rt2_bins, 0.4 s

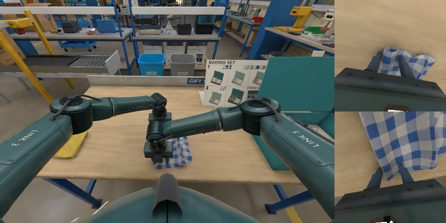R 371 29 14, 1 -4 -100, -2 -100 4, 46. L 538 29 14, 1 -5 -100, 0 -100 5, 48. Base. Head 0 43. Camera 111 0 557, 73 0 -68, 0 -100 0

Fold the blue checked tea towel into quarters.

0 128 124 129 128 128 128 178 128 123 128 128 127 128 180 128 128 128 128 128
